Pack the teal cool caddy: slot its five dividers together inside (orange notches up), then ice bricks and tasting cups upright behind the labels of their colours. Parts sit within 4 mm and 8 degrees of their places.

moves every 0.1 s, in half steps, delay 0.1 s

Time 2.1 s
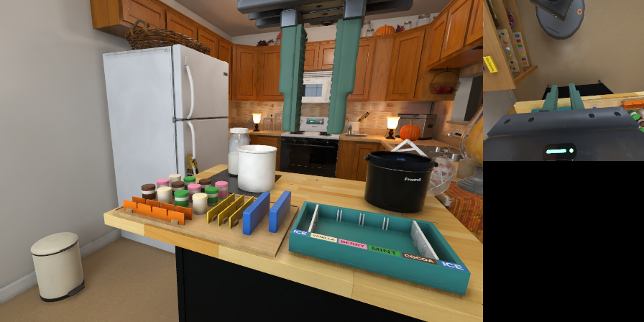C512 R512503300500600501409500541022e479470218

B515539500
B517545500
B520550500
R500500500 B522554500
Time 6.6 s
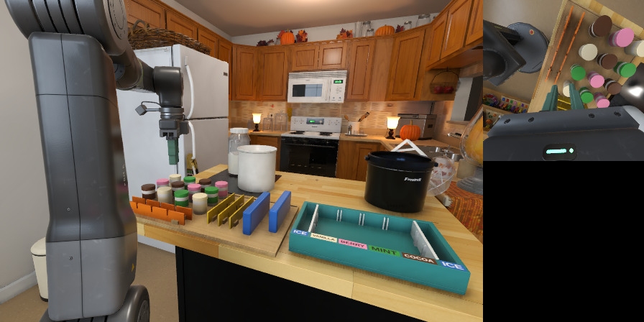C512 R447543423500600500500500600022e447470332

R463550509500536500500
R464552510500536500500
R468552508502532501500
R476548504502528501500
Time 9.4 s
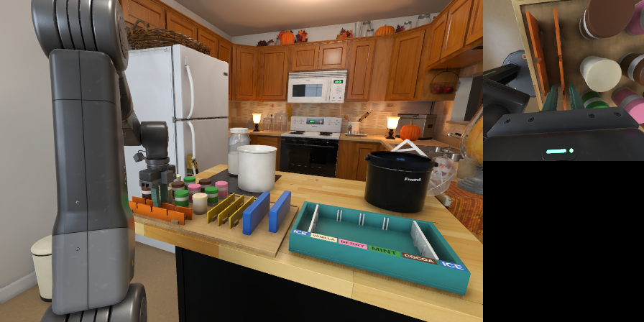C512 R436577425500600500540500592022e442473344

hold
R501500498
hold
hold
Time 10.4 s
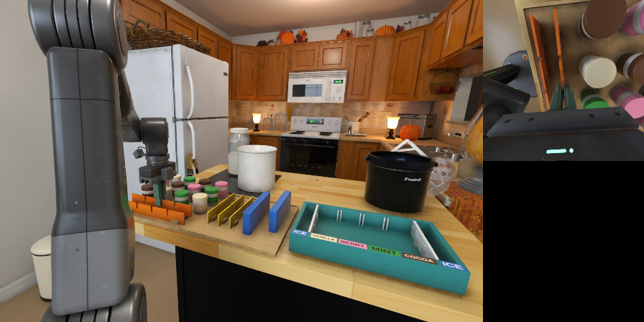C512 R436573425500600501540500592004e443472343

R505418497
R517408495
R551428490
R586460481
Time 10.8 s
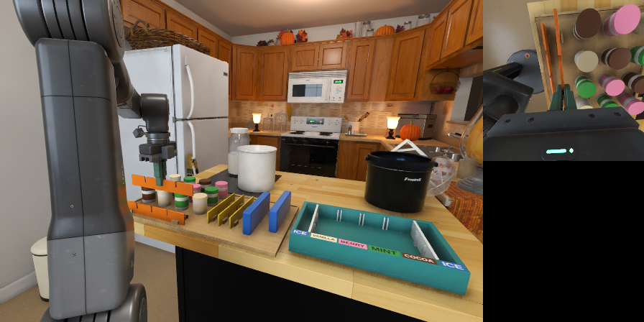C512 R439556424500600501540499592004e445471336

R604482478
R607492477
R610498477
R610500477
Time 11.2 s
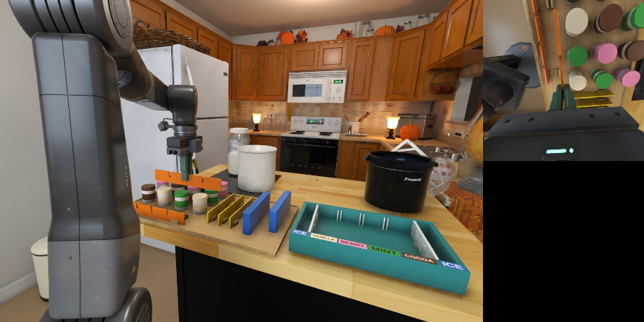C512 R465552419499600501540500592003e450470330

R608500476
R607500477
R609500478
R609500478
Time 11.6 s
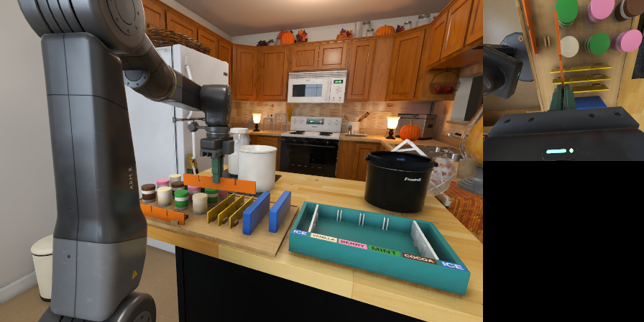C512 R488552414499600501540500592003e453470331

R610500477
R610500477
R609502478
R609500478
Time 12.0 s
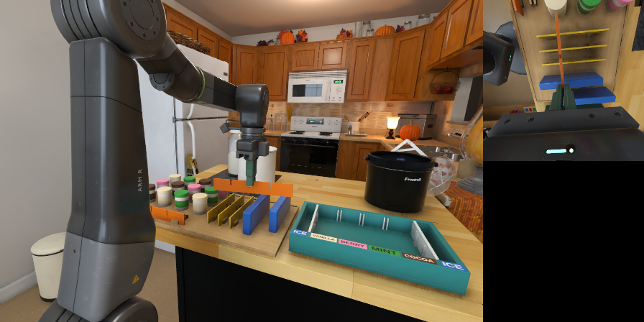C512 R512552409499600501540500592003e459471336

R607500477
R607500477
R607500477
R607500477
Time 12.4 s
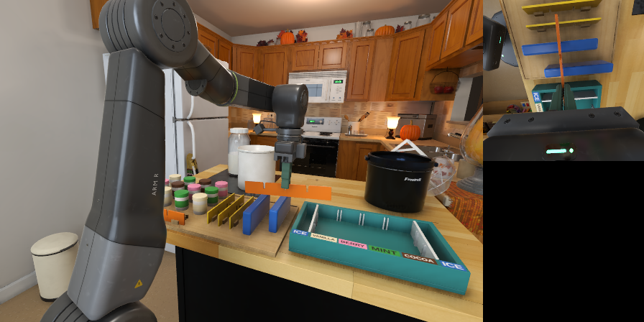C512 R536552404500600500540500592003e469474343

R607500477
R607500477
R605500476
R604502478
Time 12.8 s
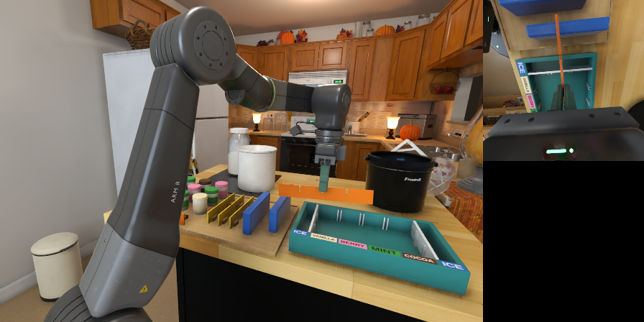C512 R557552400500600500540500592003e480478348

R601508478
R593518479
R565534485
R535544492
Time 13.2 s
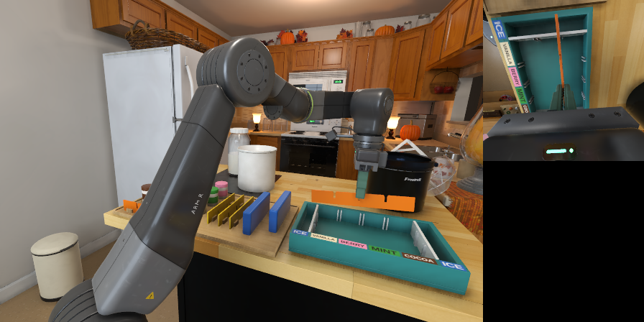C512 R580557395499600500540500592003e498487354

R511536496
R500524500
R497516500
R498512499
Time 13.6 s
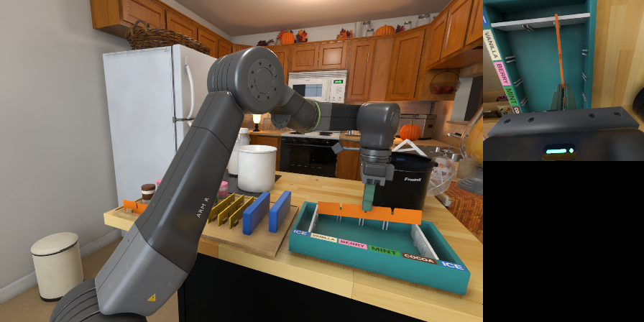C512 R582563395500600500540500592003e500488354

hold
R496504499
hold
hold
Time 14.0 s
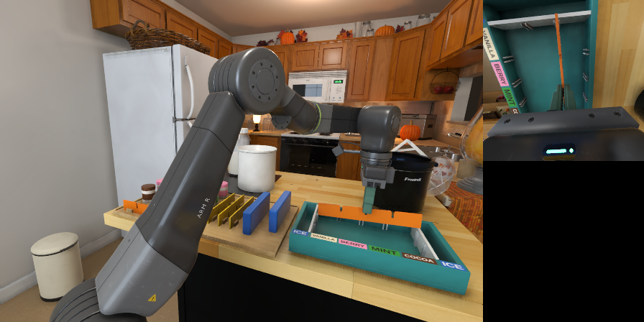C512 R582564394500600500540500591003e500489354

R496500502
hold
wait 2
R494490501
R494476498
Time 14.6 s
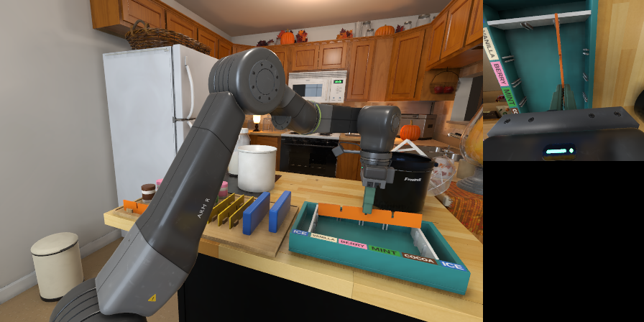C512 R582564394500600500540500592003e500489355

R493454489
R489444476
R476454446
R464472416
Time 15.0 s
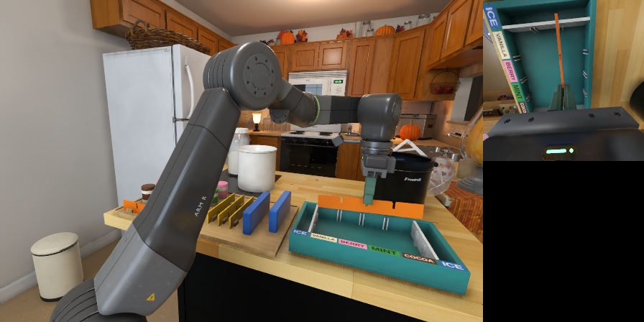C512 R580555391500600500540500592003e495484350

R459488404
R459500407
R466514420
R472524435
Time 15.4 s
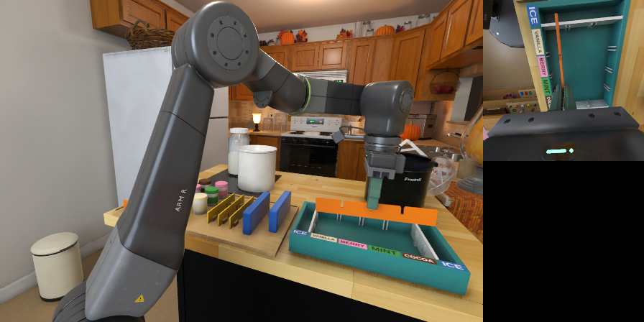C512 R572553371500600501540499592003e485477338

R482526461
R491520483
R497510495
hold
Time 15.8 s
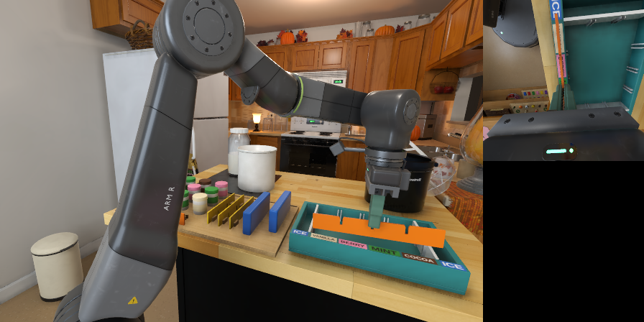C512 R569558363500600500540500592003e483476336

hold
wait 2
R496498502
hold
hold
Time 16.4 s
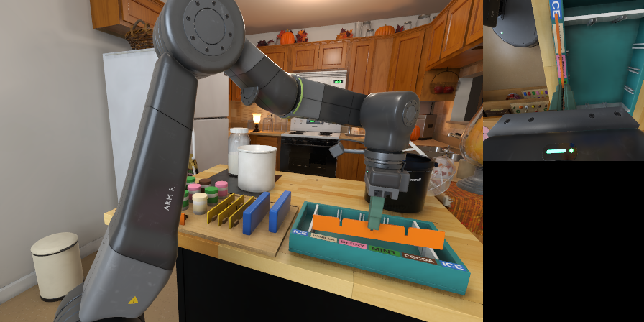C512 R569558363500600500540500592003e483476336

hold
R498500499
R497504500
R496508499
R497510498
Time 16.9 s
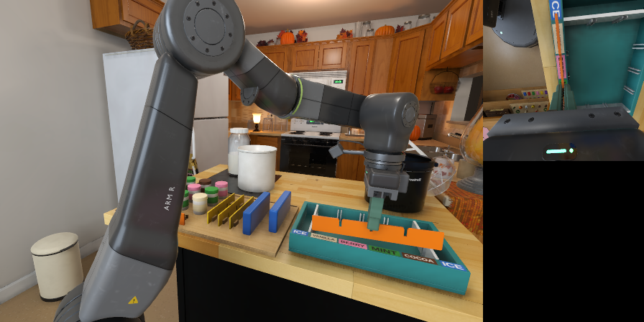C512 R568560364500600500540500592003e483476336

R498510499
R500510500
R498508499
R498508499
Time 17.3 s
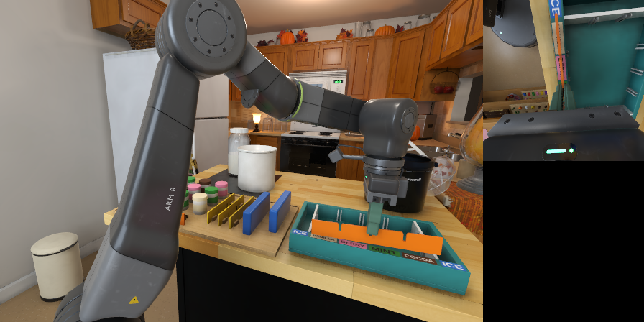C512 R569562363500600500540500592003e484476336

R497510500
R497512500
R498512499
R498510499
